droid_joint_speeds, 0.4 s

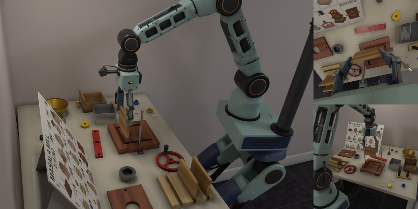R joints -4 27 4 93 -2 61 -4, 538 69 160, -1 1 -100, 22 -97 -1, 98. Torso joints 303. Camera 648 1057 783, -19 -85 -50, -98 16 11

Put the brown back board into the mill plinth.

[0.18, 0.10, -0.04, 0.11, 0.01, -0.22, -0.22, 0.37, 0.000]
